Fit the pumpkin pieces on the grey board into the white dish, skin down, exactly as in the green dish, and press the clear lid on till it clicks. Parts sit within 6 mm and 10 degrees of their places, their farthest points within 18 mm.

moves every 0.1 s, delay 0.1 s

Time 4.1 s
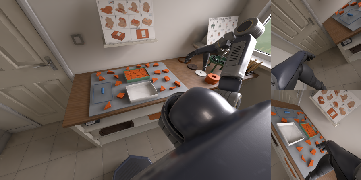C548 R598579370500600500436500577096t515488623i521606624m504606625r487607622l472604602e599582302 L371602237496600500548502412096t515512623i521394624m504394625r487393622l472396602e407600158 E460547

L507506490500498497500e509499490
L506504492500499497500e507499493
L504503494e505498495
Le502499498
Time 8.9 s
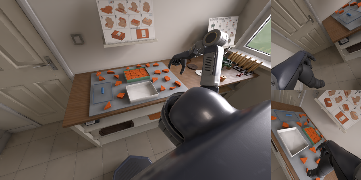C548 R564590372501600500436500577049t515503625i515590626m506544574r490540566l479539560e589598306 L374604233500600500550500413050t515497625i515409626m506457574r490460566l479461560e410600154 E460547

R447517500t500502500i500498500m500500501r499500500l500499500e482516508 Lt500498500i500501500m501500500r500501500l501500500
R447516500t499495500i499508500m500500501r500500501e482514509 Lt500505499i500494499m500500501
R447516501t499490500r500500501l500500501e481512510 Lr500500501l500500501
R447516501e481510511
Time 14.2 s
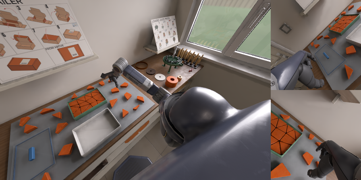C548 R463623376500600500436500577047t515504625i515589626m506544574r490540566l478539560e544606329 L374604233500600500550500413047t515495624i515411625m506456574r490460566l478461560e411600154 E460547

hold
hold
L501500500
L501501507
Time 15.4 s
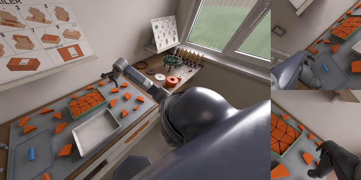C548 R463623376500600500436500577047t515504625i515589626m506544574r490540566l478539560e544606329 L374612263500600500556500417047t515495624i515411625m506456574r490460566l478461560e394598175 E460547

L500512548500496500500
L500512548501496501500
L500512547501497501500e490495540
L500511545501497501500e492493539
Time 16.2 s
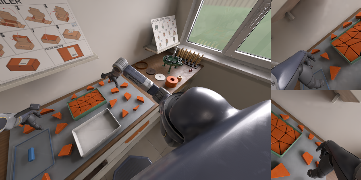C548 R463623376500600500436500577047t515504625i515589626m506544574r490540566l478539560e544606328 L374622300501600500563500422047t515495624i515411625m506456574r490460566l478461560e388595204 E460547

L500500501
L500499498501500500500
hold
hold
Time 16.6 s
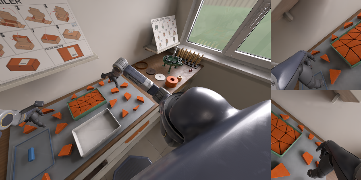C548 R463623376500600500436500577047t515504625i515589626m506544574r490540566l478539560e544606328 L374622303500600500564500423047t515495624i515411625m506456574r490460566l478461560e388595207 E459547

hold
hold
R508497497 L501494499
R516494493500499500500 L501488499
R529490488500497500500 L501484499
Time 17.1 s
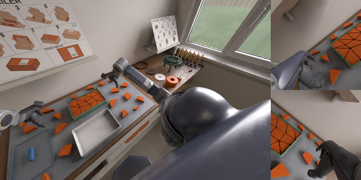C548 R464622375500600500436500577047t515504625i515589626m506544574r490540566l478539560e545607328 L374622302500600500564500423047t515495624i515411625m506456574r490460566l478461560e388595207 E459547

R539486485500496500500 L501485499
R545484483500496500500 L501491499
R547484482500496500500e530505485
R548485482499496500500e530503485
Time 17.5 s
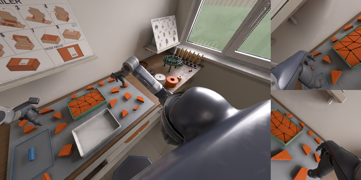C548 R481616369500600501432499573047t515504625i515589626m506544574r490540566l478539560e558611321 L374616303500600500564500423047t515495624i515411625m506456574r490460566l478461560e386592208 E459547

R548485482499496499500
R548484481499496499500
R548483481499495500500
R546484482500495500500
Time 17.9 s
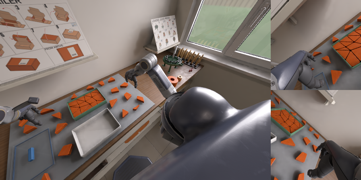C548 R499610362500600501428500569047t515504625i515589626m506544574r490540566l478539560e567612315 L374616303500600500564500423047t515495624i515411625m506456574r490460566l478461560e386592208 E460547

R543486484500496500500e526494483
R532489488499497499500e527489487
R521493491e517491493
R510496495e507497497
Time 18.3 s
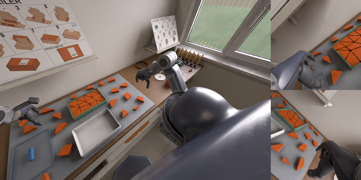C548 R518604355500600501424500565047t515504625i515589626m506544574r490540566l478539560e579610306 L374616303500600500564500423047t515495624i515411625m506456574r490460566l478461560e386593208 E460547

Re502499500
hold
hold
hold
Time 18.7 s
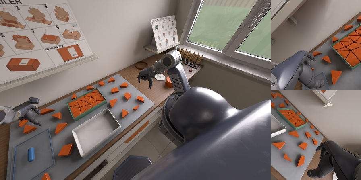C548 R519604354500600500424500565047t515504625i515589626m506544574r490540566l478539560e579610306 L374616303500600500564500423047t515495624i515411625m506456574r490460566l478461560e386593208 E460547

hold
hold
L500499499
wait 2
L500499498
hold
R500502498e500503500 L500502499e499500500
R500509498e500510500 L500509499e499507500
R500517499e500517500 L500517499e499516500
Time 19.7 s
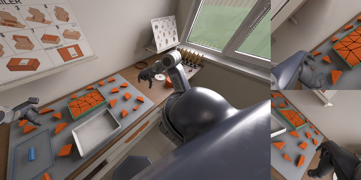C548 R519604354501600500424500565047t515504625i515589626m506544574r490540566l478539560e579610306 L374616303500600500564500423047t515495624i515411625m506456574r490460566l478461560e386592208 E460547

R500521499e499521500 L500521499e500521500
R500520499e499521500 L500520499e500521501
R501515499e500517502 L501516499e499518501
R501508499e501509503 L501508499e499510501
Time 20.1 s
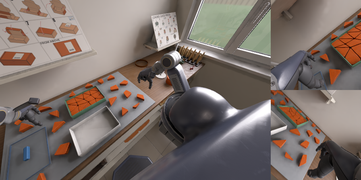C548 R519605354501600500424500565047t515504625i515589626m506544574r490540566l478539560e579610306 L373617303500600500564500423047t515495624i515411625m506456574r490460566l478461560e386592208 E460547

hold
R500499499
hold
hold
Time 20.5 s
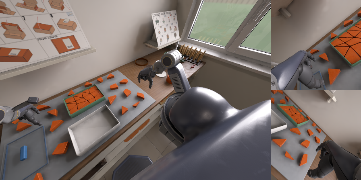C548 R519604354501600500424500565047t515504625i515589626m506544574r490540566l478539560e579610306 L374616303500600500564500423047t515495624i515411625m506456574r490460566l478461560e386592208 E459547

E501500
E514501
E541503
E574505
E602507
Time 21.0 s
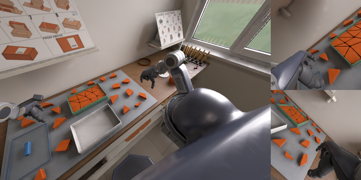C548 R527604353501600500428500569047t515504625i515589626m506544574r490540566l478539560e584609302 L378616310500600500559500420047t515495624i515411625m506456574r490460566l478461560e385592215 E463547

E616508
E611508
E588507
E553504
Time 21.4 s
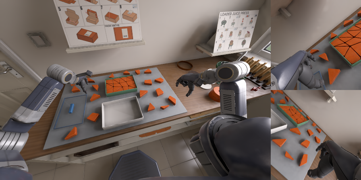C550 R586603325500600500471500596047t515504625i515589626m506544574r490540566l478539560e611609252 L435615361500600500512500401047t515495624i515411625m506456574r490460566l478461560e394591274 E492549

hold
hold
hold
hold
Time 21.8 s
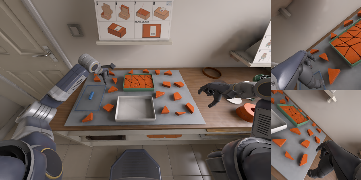C551 R598602314500600500484500599047t515504625i515589626m506544574r490540566l478539560e613608238 L453615368500600500499500400047t515495624i515411625m506456574r490460566l478461560e402590288 E500550

hold
hold
L500500501500503500500t500499500i500501500
L501502503501506501500
L502503507502510501500
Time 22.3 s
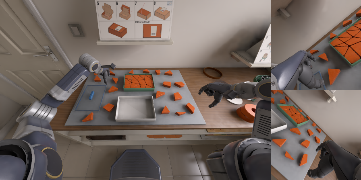C551 R598602314500600500484500599047t515504625i515589626m506544574r490540566l478539560e613608238 L454615369499600501495501400046t515495624i515411625m506456574r490460566l478461560e402591288 E500550

L503505510502514502500i500501500
L504506512502516502500
L504506512502517502500
L504505512503518502500
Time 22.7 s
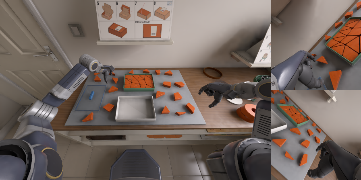C551 R598602314500600500484500599047t515504625i515589626m506544574r490540566l478539560e613608238 L455618374497600503475502403045t515494624i515412625m506456574r490460566l478461560e402591289 E500550

L504505512503518502500
L504505512503517501500e503496505
L504504512503517501500
L504503512503518501500
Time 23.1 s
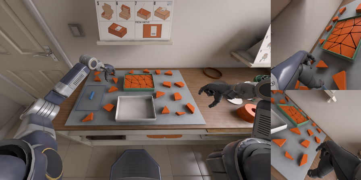C551 R598603314500600500484500599047t515504625i515589626m506544574r490540566l478539560e613608238 L457620381496600508447505415045t515494624i515412625m506456574r490460566l478461560e404590291 E500550

L504502512503518501500
L503503512503517501500
L504504512504517501500
L504507512504517501500
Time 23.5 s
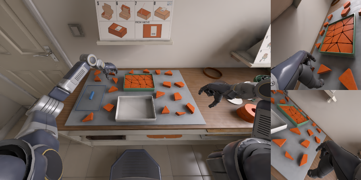C551 R598603313500600500484500599047t515504625i515589626m506544574r490540566l478539560e613608238 L460622386498599514427508432045t515494624i515412625m506456574r490460566l478461560e409589295 E500550

L503509511503515500500
L502508507502512500500
L501506504502508500500
hold
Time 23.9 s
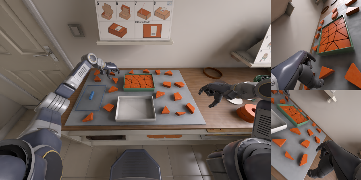C551 R598603313500600500484500599047t515504625i515589626m506544574r490540566l478539560e613608238 L461626391500598517416510447045t515494624i515412625m506456574r490460566l478461560e413589298 E500550

hold
hold
hold
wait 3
L500503500497500500500t500495500i500506500
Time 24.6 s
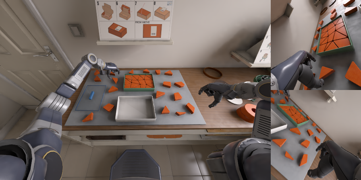C551 R598603313500600500484500599047t515504625i515589626m506544574r490540566l478539560e613608238 L461626391500598518415510447045t515494624i515412625m506456574r490460566l478461560e413589298 E500550

L500508500493501500500
L500513501490501500500t500495500i500505500
L500516501489500500500t500495500i500505500
L500514500492500500500i500505500
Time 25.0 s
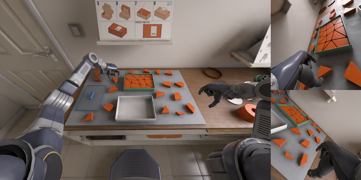C551 R598603313500600500484500599047t515504625i515589626m506544574r490540566l478539560e613608238 L461631391500600506415504447037t515490624i515418625m506456574r490460566l478461560e420586303 E500550

L500512499496500500500t500496500i500505500
L500508498t500497500i500505500
L500505498t500496500i500505500
Lt500496500i500505500
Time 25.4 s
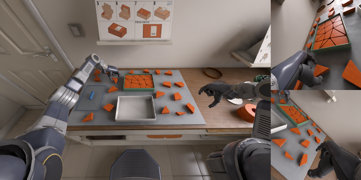C551 R598603313500600500484500599047t515504625i515589626m506544574r490540566l478539560e613608238 L461635391500600500415500447030t515485624i515424625m506456574r490460566l478461560e423586304 E500550

L499501499t500496500i500505500
Lt500496500i500505500
Lt500496500i500505500
Lt500496500i500505500
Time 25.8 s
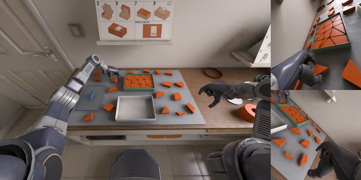C551 R598603313500600500484500599047t515504625i515589626m506544574r490540566l478539560e613608238 L461636391500600500415500447022t515480624i515430626m506457574r490460566l478461560e423586304 E500550

Lt500499500i500502500
Lt500494499i500506498m500500498r500500499l501500499
L499498499t500490498i501510497m500500497r500500497l501500497
L499494499t500489498i501511497m500500497
L500487498501500500500t501488498m500500497r500500497l501500497
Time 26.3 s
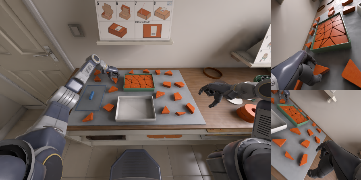C551 R598603313500600500484500599047t515504625i515589626m506544574r490540566l478539560e613608238 L461636391500600500415500447020t515479624i515432625m506456572r490460564l479461558e423586304 E500550

L500477497506500500500i501511498m500500497r500500497l501499497e485497494
L500470497511500500500m500500497
L499473496511500500500m500500497r500500497l500500498
L499480497509500500500m500500497r500499497l500500498
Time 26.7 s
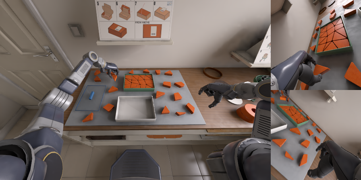C551 R598603313500600500484500599047t515504625i515589626m506544574r490540566l478539560e613609238 L461626391500599511415506448020t515479624i515432625m506456569r490460561l479460554e417586301 E500550

L500489499505500500500
Li502511497m500500497r500499498l500499498
hold
hold
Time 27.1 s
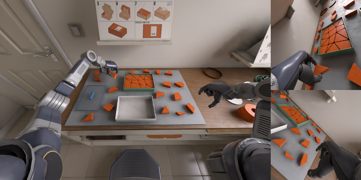C551 R598603313500600500484500599047t515504625i515589626m506544574r490540566l478539560e613609238 L461622391500599517415509448020t515479624i515432625m506456565r490459558l479460552e413587299 E500550

L505499493m500499498r499499499l500499499
L512498487499499500500
L522498478498498500500
L531498471498497500500r500499499e494506494
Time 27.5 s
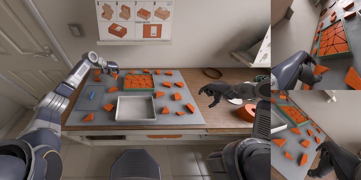C551 R598603313500600500484500599047t515504625i515589626m506544574r490540566l478539560e613609238 L467622386500599516416508447020t515479624i515432625m506455563r490458557l478459551e412589297 E500550

L536499466497497500500e495505494
L537498465497497500500e499505496
L538499464497497499500e502505499
L539500464496496499500
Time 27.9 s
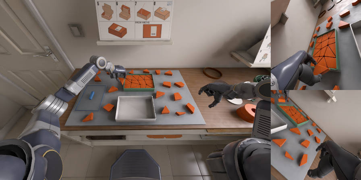C551 R598603313500600500484500599047t515504625i515589626m506544574r490540566l478539560e613609238 L483621371499599512418506442020t515479624i515432625m506455563r490458556l478459551e410591295 E500550

L538499464496496499500
L538499464497497500500
L538500465497497500500
L538500465497496499500e514501508
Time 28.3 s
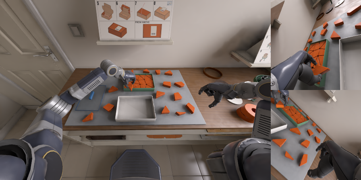C551 R598602314500600500484500599047t515504625i515589626m506544574r490540566l478539560e613608238 L499621355499600507422503438020t515479624i515432625m506455563r490458556l478459551e415593297 E500550

L538499464497496499500
L538499464497497499500
L536500466497497499500
L533501469497497500500
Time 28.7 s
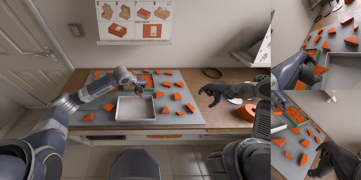C551 R598603314500600500484500599047t515504625i515589626m506544574r490540566l478539560e613608238 L516621339500600503425502434020t515479624i515432625m506455563r490458556l478459551e424593301 E500550

L525501476497497500500
L515501484e512499505
L506500492e504498502
hold
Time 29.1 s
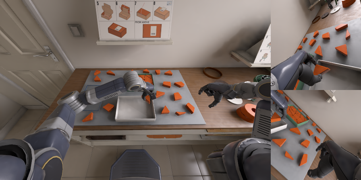C551 R598603314500600500484500599047t515504625i515589626m506544574r490540566l478539560e613608238 L524622332500600500427500432020t515479624i515432625m506455563r490458556l478459551e429593303 E500550

hold
hold
hold
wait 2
L499504499
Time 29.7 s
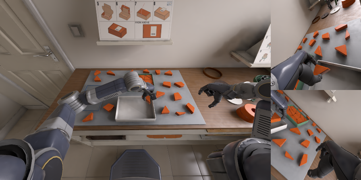C551 R598603314500600500484500599047t515504625i515589626m506544574r490540566l478539560e613609238 L524622332500600500427500432020t515479624i515432625m506455563r490458556l478459551e430593303 E500550

L500508500500499500500
L500513500
L499515499
L498515499
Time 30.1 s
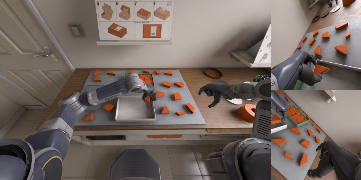C551 R598603314500600500484500599047t515504625i515589626m506544574r490540566l478539560e613609238 L524626332500600500427500431020t515479624i515432625m506455563r490458556l478459551e430595302 E500550

L499513499
L499512499
L499511499
L499508499
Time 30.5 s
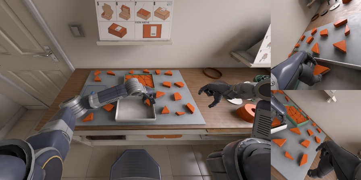C551 R598603314500600500484500599047t515504625i515589626m506544574r490540566l478539560e613609238 L524632332500600500427500431020t515479624i515432625m506455563r490458556l478459551e429599300 E500550

L499506499
L499503499
hold
hold
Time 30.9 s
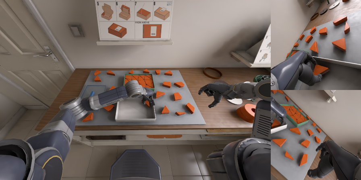C551 R598603314500600500484500599047t515504625i515589626m506544574r490540566l478539560e613609238 L524635332500600500428500431022t515480624i515432625m506455563r490458556l478459551e429600299 E500550

Lt500494499i500505499
Lt500501500i500501500
Lt500502500i500499500
Lt500503500i500497500
Lt500503500i500496500
Lt500504500i500494500m500501503r500501502l500501501
Lt500501500i500495500m500501506r500503503l501503503
Lr500501506l501502505
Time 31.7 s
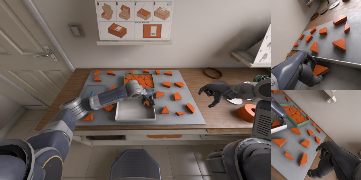C551 R598603314500600500484500599047t515504625i515589626m506544574r490540566l478539560e613609238 L524635332500600500428500431028t515484624i515426625m506456564r490459557l478459552e429600299 E500550

Lm500500506r500501504l500501503
Lt500499500m500500506r500500503l500500502
L499499499502500498500r500500502l500499503e496500499
L498499498504500496500r500500502
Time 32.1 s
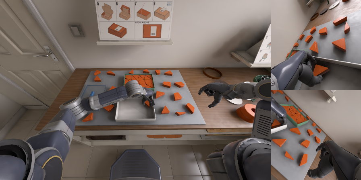C551 R598603314500600500484500599047t515504625i515589626m506544574r490540566l478539560e613609238 L524635332500600500427500431028t515483624i515424625m506457572r490460562l478461556e429600299 E500550

L497498497507500493500m500500501r500500502
L497497496510500490500r500500502l500500502
L496496496511500488500r500500502
L496496495512500487500r500500502
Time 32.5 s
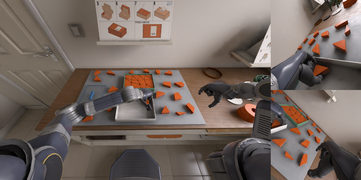C551 R598603314500600500484500599047t515504625i515589626m506544574r490540566l478539560e613608238 L523634332514598514429520433028t515483624i515424625m506457574r490460565l478460559e422607291 E500550

L497497496512500488500l501501500
L497497496512500488500
L499497498510500490500
L503498501506500493500
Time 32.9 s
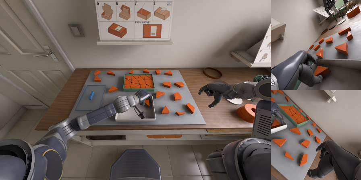C551 R598603314500600500484500599047t515504625i515589626m506544574r490540566l478539560e613608238 L523632331531590530435543438028t515483624i515424625m506457574r490460566l479461559e417617277 E500550

L506500505503500496500
L508500508
L509499508e507496513
L508499508
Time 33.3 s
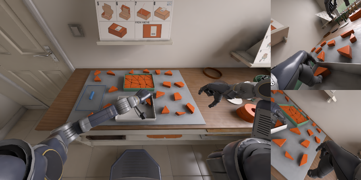C551 R598603314500600500484500599047t515504625i515589626m506544574r490540566l478539560e613608238 L527632334534588532436547439028t515483624i515424625m506457574r490460566l479461559e419618276 E500550

L506499506
L504499503
hold
L500499500
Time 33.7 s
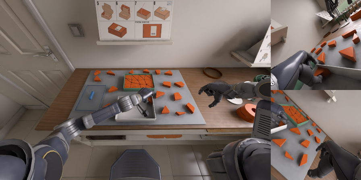C551 R598602314500600500484500599047t515504625i515589626m506544574r490540566l478539560e613608238 L529632337534588532436547439028t515483624i515424625m506457574r490460566l479461559e422617280 E500550

L499498499
L498496498
L496489496
L495481495
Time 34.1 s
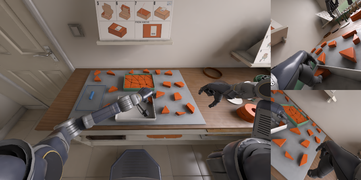C551 R598602314500600500484500599047t515504625i515589626m506544574r490540566l478539560e613608238 L529630336534588532436547439028t515483624i515424625m506457574r490460566l479461559e421616281 E500550

L495478495
L496480496
L497486497
L498494498
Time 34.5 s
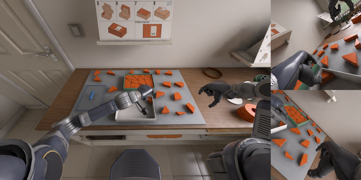C551 R598602314500600500484500599047t515504625i515589626m506544574r490540566l478539560e613608238 L527622335534588532436547439028t515483624i515424625m506457574r490460566l479461559e420614283 E500550

hold
hold
L499499499
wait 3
L491498498500499501500
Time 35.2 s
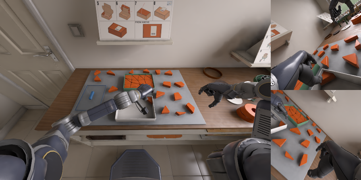C551 R598602314500600500484500599047t515504625i515589626m506544574r490540566l478539560e613608238 L527621335534588532436547439028t515483624i515424625m506457574r490460566l479461559e420614284 E500550

L482497496499497501500e488497495
L470494493498495502500e481496490
L458493491496494504500
L451492490495493504500
